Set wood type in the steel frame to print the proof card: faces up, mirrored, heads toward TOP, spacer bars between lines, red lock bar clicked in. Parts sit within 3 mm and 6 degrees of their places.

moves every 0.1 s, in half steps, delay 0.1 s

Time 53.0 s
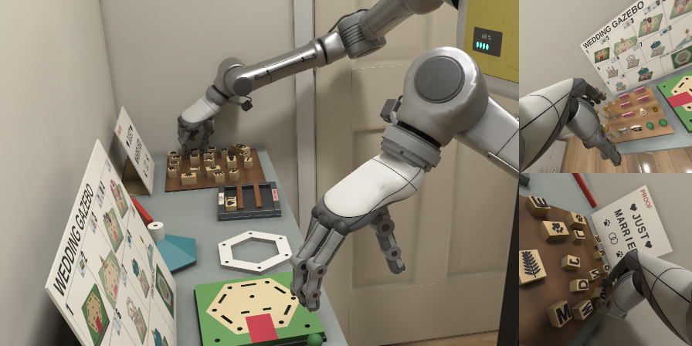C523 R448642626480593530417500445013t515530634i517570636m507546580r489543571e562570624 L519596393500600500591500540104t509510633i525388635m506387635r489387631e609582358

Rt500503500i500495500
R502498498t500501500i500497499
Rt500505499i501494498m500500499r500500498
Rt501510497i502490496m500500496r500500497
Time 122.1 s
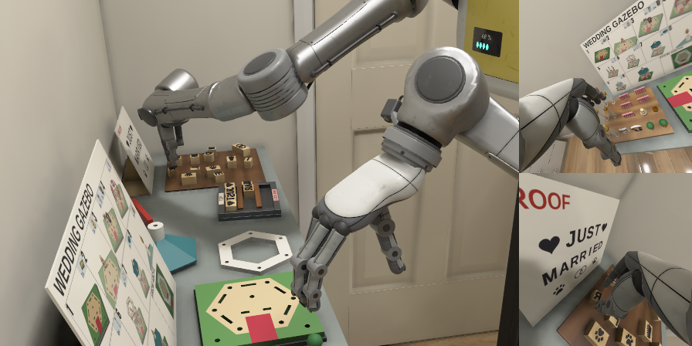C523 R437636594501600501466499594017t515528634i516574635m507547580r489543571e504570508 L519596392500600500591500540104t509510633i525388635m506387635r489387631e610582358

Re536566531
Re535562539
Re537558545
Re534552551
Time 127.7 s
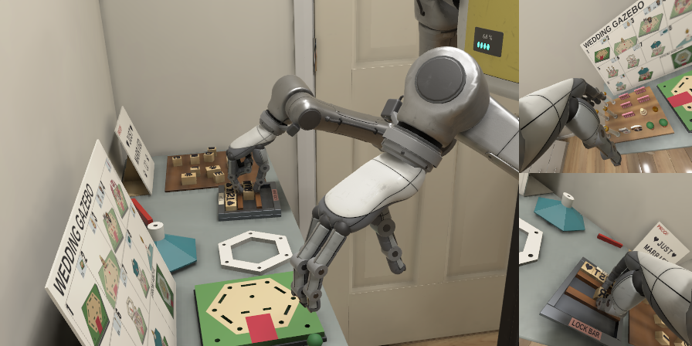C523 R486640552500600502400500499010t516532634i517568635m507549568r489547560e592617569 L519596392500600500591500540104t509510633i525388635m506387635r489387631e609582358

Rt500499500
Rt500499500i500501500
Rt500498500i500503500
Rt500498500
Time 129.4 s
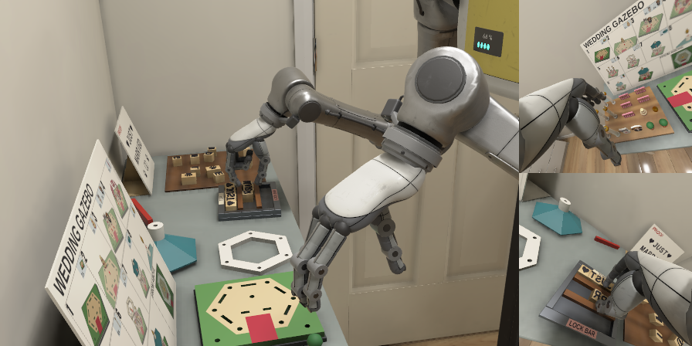C523 R486634553501600502400501502016t515528634i517574635m507547579r489543571e589617569 L519596392500600500591500540104t509510633i525388635m506387635r489387631e609582358

R498492560496558480500
R497500570494568479500
R498500576493572481500e445500484
R500498578495574488500e453494507
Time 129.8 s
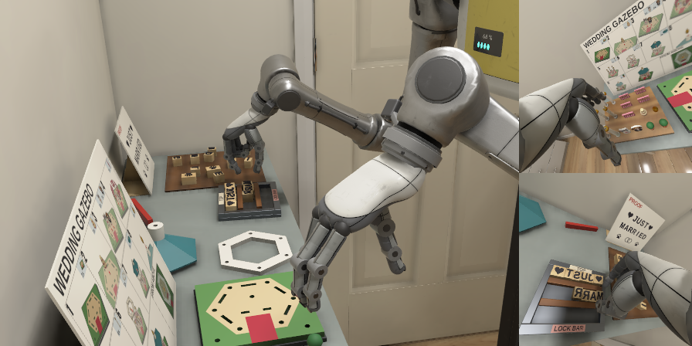C523 R485632565513599495409514539016t515528634i517574635m507547580r489543571e579618563 L519596392500600500591500540104t509510633i525388635m506387635r489387631e609582358

R502498580496574494500e460494505
R502498578500574498500e465498489
R502498574506574502500e465498483
R503498572514574505500
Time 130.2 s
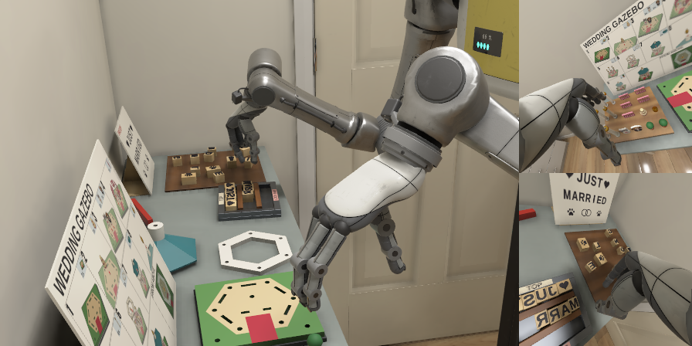C523 R486632581512598483444521580016t515528634i517574635m507547580r489543571e571618562 L519595393500600500591500540104t509510633i525388635m506387635r489387631e609582358

R503500570518572505500
R503500566522568504500
R501500560522562502500t500499500e457494481
R503506546520548500500
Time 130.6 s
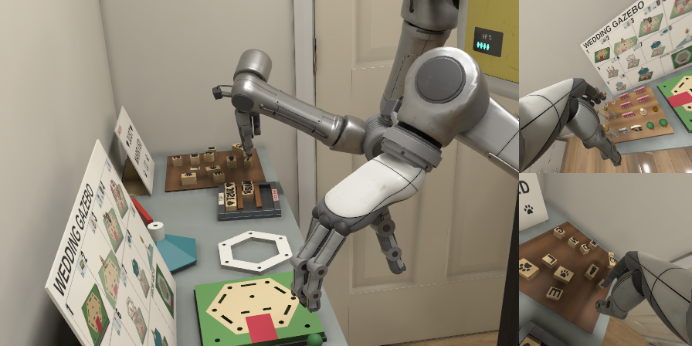C523 R485632596501599490492510599016t515528634i517574635m507547580r489543571e564617559 L519596392500600500591500540104t509510633i525388635m506387635r489387631e609582358

R502514530514532499500
R501516516508516499500
R504516506
R504512500502502500500
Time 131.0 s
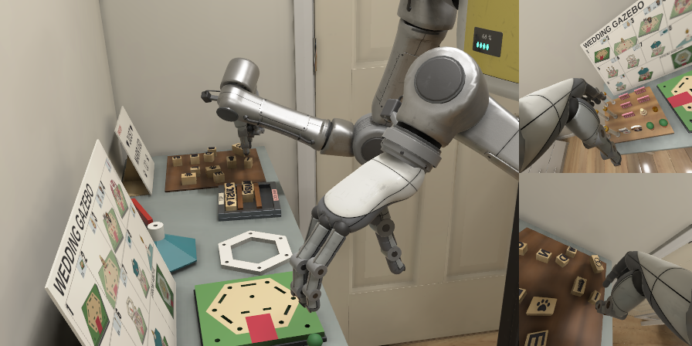C523 R485634604500600499518501598017t515527634i517574635m507547580r489543571e559616557 L519596393500600500591500540104t509510633i525388635m506387635r489387631e609582358

R502506500
R500502500
hold
hold
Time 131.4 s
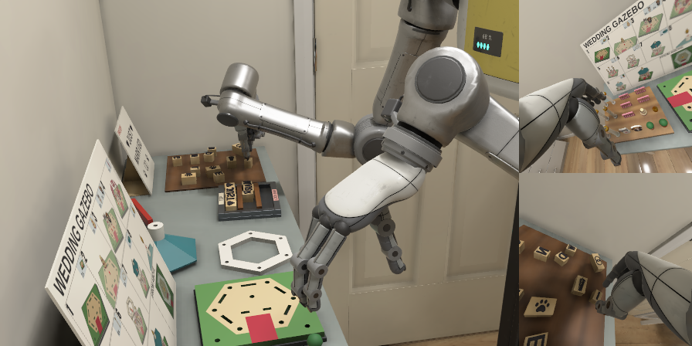C523 R485636604500600500519500598017t515527634i517574635m507547580r489543571e560617556 L519596392500600500591500540104t509510633i525388635m506387635r489387631e609582358

hold
R502506502
R502514504500502500500
R502520502
R502520500
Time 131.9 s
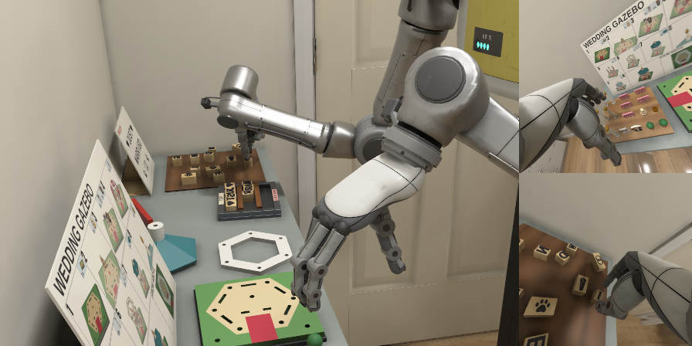C523 R485638604500600500519500598017t515527634i517574635m507547580r489543571e560617556 L519596393500600500591500540104t509510633i525388635m506387635r489387631e609582358

R502514500t501503500i500496500
R502506500
Ri500496500
Rt501502501i500496500
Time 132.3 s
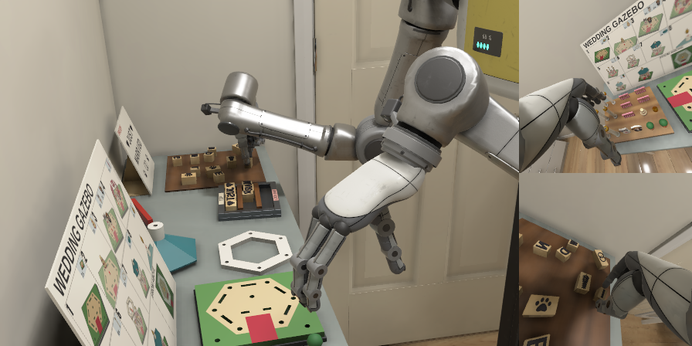C523 R485641604500600500519500598013t515529634i517571635m507547580r489543571e561617555 L519596393500600500591500540104t509510633i525388635m506387635r489387631e609582358

Rt500502501i500496500
Rt501503500i500496500
Rt500502499i500498499
Rt501507498i501494498m500500499r500500498
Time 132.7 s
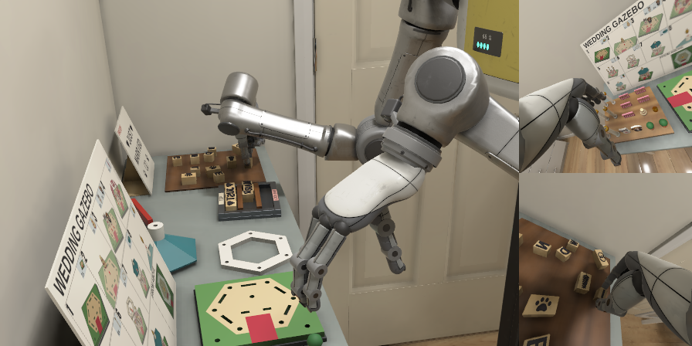C523 R485641604500600500519500598011t515531635i517568636m507547580r489543571e561617555 L519596393500600500591500540104t509510633i525388635m506387635r489387631e609582358

R502494502t501511497i501490497m500500496r500500497
R502470500t501511497i501490497r500500497
R502444498500498500500t500511497i501490497m500500497r500500497
R503442490496490502500t501511497m500500497r500500497
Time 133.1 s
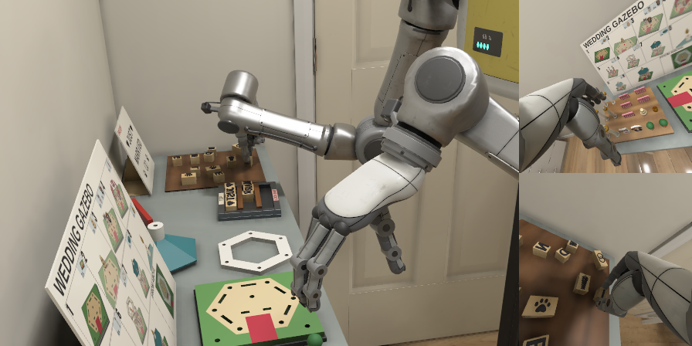C523 R485639604500600500519500598009t516532634i517567635m507547577r489543569e560617556 L519596393500600500591500540104t509510633i525388635m506387635r489387631e609582358

R502456476490478501500t501510497m500500497r500500497
R503474456484458499500t501510497m500500497r500501497e519504507
R503490438480440499500t500510497m500500497r500501497e534506507
R501498428478432496500t500510498m500500497r500501497e534508505
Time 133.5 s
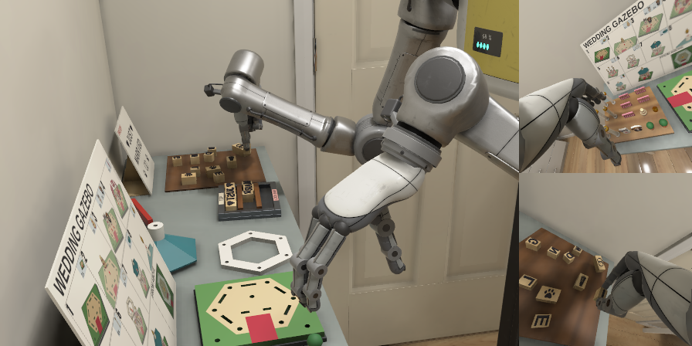C523 R485630599501600494502506600009t516532634i517567635m507547573r489544565e561617557 L519596393500600500591500540104t509510633i525388635m506387635r489387631e609582358

R500500422480428495500t500510498m500500497r500501497e530506506
R500500420484426495500t500510498m500500497
R502500420490426495500t500511497m500501498r500501499
R502498418496424500500t500511497r500501499
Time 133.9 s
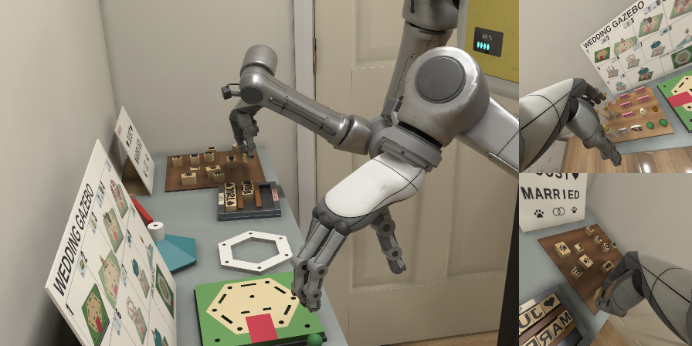C523 R485630584509598484458518589009t516532634i517567635m507547570r489545561e568618558 L519596392500600500591500540104t509510633i525388635m506387635r489387631e609582358

R502498416502426504500t500511497m500501499
R502498416503426510500t500510497
R504500416505426514500t500510497e544498529
R508500420505430518500t500510497
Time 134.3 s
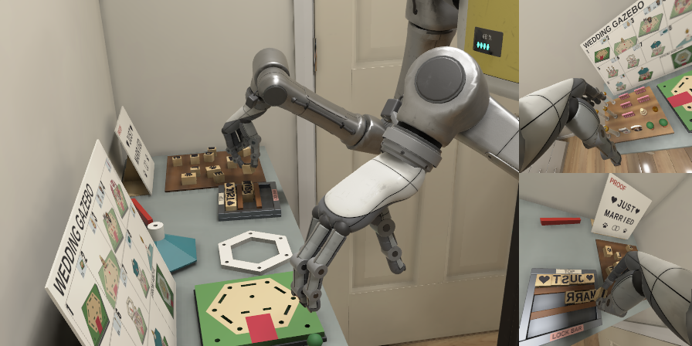C523 R485629564516599493414517547010t516532634i517567635m507549568r489546560e575618561 L519596392500600500591500540104t509510633i525388635m506387635r489387631e609582358

R507500428502436520500t500510497
R506506446499452518500t500510497
R505512466497468514500t500510497
R503514482497482508500t500510498
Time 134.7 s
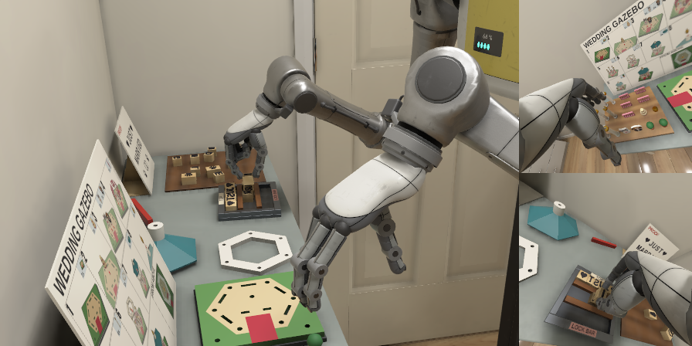C523 R486630551505600503400505508010t516532634i517567635m507549568r489546560e584617568 L519596392500600500591500540104t509510633i525388635m506387635r489387631e609582358

R502514494t500510498
R502512500t500510498
R502508500t500511497
Rt500511497i502490497
